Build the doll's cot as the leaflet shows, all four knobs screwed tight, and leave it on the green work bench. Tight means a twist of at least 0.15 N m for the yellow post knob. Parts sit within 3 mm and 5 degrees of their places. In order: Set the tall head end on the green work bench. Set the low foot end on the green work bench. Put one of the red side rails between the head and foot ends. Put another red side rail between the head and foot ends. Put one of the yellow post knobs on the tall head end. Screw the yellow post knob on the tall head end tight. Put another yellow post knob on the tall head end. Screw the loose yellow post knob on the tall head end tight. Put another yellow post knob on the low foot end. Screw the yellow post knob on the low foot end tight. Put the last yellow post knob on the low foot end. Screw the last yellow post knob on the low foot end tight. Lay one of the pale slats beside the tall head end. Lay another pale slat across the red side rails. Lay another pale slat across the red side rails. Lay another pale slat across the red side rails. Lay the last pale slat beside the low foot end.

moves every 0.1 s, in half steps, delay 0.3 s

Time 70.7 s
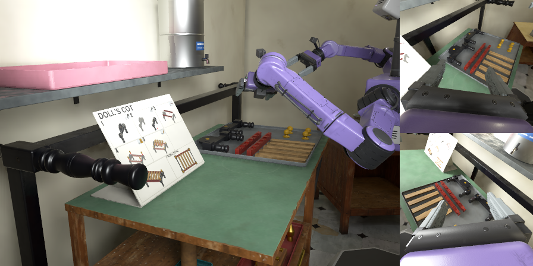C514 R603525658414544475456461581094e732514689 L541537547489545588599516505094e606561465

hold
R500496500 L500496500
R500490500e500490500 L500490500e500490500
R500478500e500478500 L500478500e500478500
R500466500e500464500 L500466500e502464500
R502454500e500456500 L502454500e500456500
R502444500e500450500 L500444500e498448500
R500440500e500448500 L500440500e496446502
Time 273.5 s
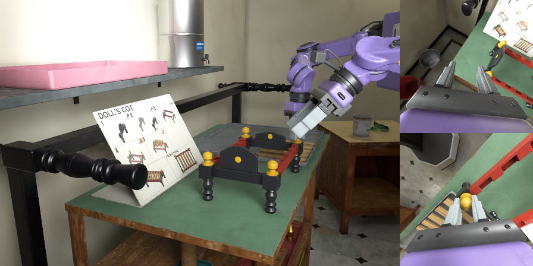C514 R581576542500600500405500469026e611507619 L547542437430571506509500600050e646491376

R500500500500638500500
R502498500500640500500
R500498500500640500500
R502498498500638500500e514532497
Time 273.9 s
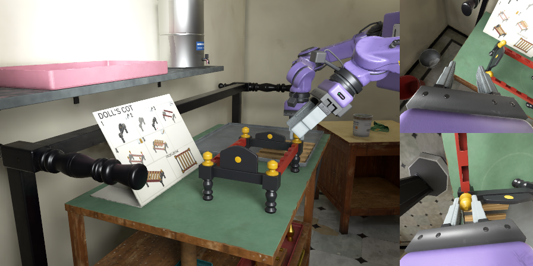C514 R581576543500600500416500554026e613513619 L547542437430571506509500600050e646491376

R502498498500638500500
R502498498498638500500
R500498500500640500500
R500498500500638500500e517536493
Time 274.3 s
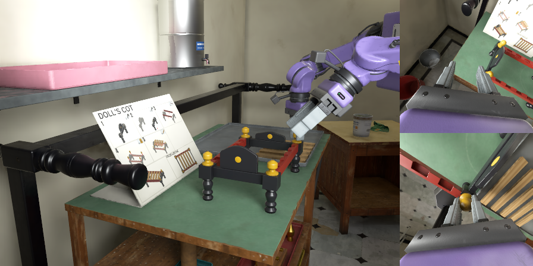C514 R581576542500600500489500599026e616518619 L547542437430571506509500600050e646491376

R500498500500638500500
R500500500500638500500
R500498500500640500500
R500498500500640500500e521542486
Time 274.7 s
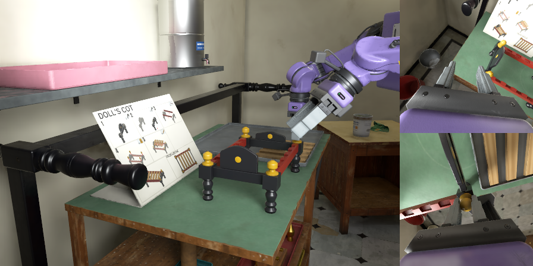C514 R581576542500600500570500571026e619524617 L547542437430571506509500600050e646491376

R500498498500638500500
R500498500500638500500
R500498500500630500500
R500500500500590500500
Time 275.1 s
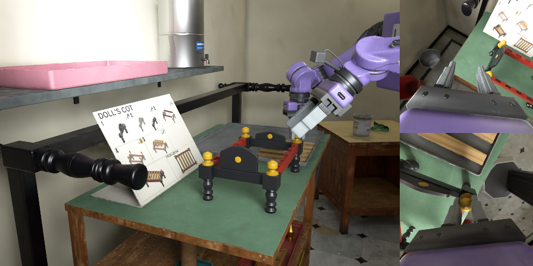C514 R581576543500600500599500490026e622532615 L547542437430571506509500600050e646491376

R502500498500542500510
hold
hold
hold
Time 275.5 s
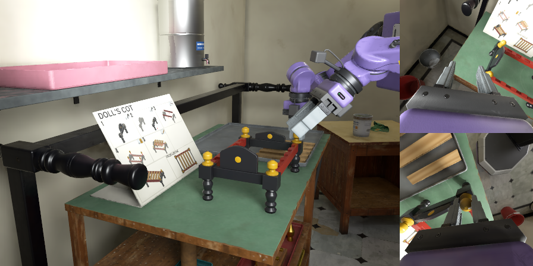C514 R581576543500600500575500434030e625536612 L547542437430571506509500600050e646491376

R500500500500492500500
R500500500500452500500
R500500500500408500500
R500500500500378500500
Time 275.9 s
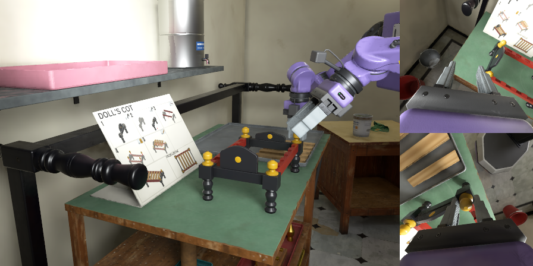C514 R581576542500600500576500435036e625536612 L547542437430571506509500600050e646491376

R500498500500370500500
R500498502500368500500e485466515
R500500500500368500500
R500500500500368500500
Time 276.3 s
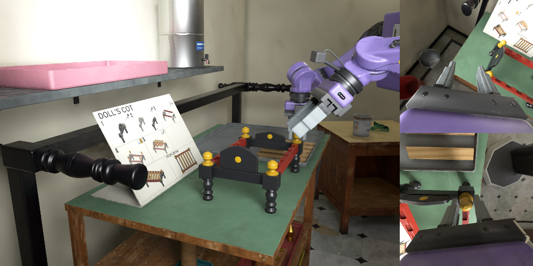C514 R581576542500600500600500496036e621530615 L547542437430571506509500600050e646491376

R500500500500368500500
R500498500500368500500e487468511
R500500500500368500500
R502500500500368500500
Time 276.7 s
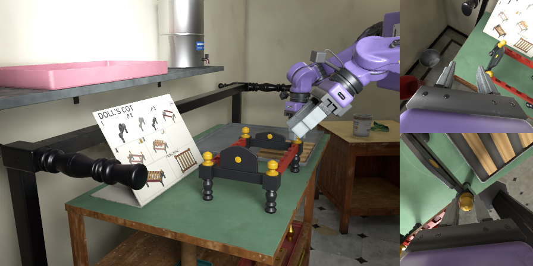C514 R581576542500600500569500573036e618524617 L547542437430571506509500600050e646491376

R500500502500368500500
R500498502500368500500e490472505
R500498500500368500500
R500500500500368500500
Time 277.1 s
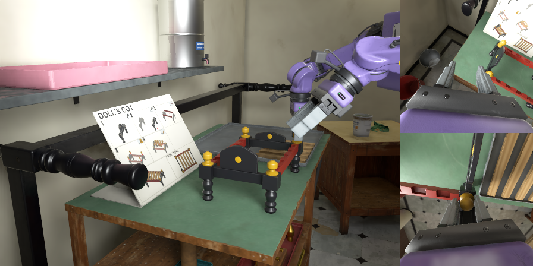C514 R581576542500600500491500600036e616517619 L547542437430571506509500600050e646491376

R500500500500368500500
R500500500500368500500e490474501
R500498500500376500500
R500498500500414498500
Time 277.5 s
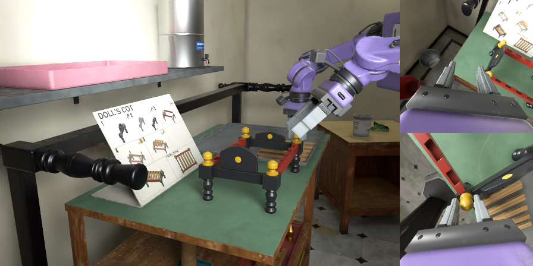C514 R581576542499600500419499559036e613512619 L547542437430571506509500600050e646491376

R500500500500460498464
R500500500500490500500
hold
hold
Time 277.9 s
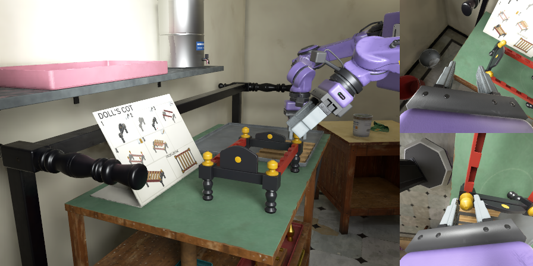C514 R581576542500600500400500504027e612508619 L547542437430571506509500600050e646491376

R500500500500508500500
R500500500500548500500
R500500500500592500500e510524501
R500500500500622500500
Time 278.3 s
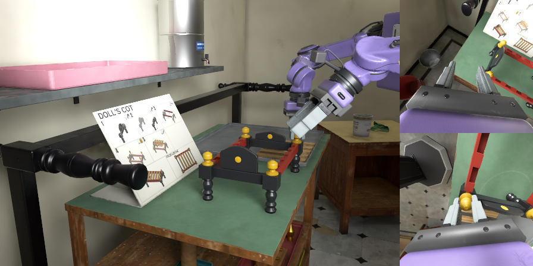C514 R581576542500600500400500504026e612508619 L547542437430571506509500600050e646491376

R500500500500630500500
R502500500500632500500
R502500500500632500500e514534497
R502500500498632500500
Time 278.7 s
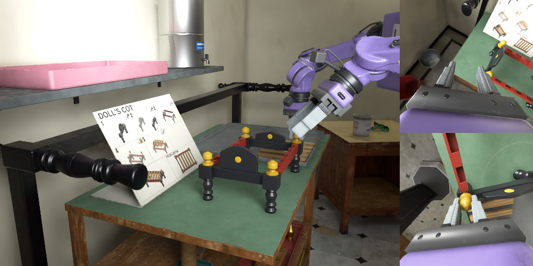C514 R581576543500600500425500566026e614513619 L547542437430571506509500600050e646491376

R500500500498632500500
R500500500498634500500
R500500498500634500500e515534493
R500500498500632500500
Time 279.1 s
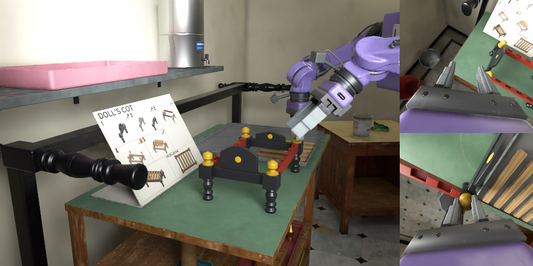C514 R581576543500600500489500599026e615517619 L547542436430571506509500600050e646491376

R500500500500632500500
R500500500500632500500
R500500500500634500500e519540488
R500500500500634500500
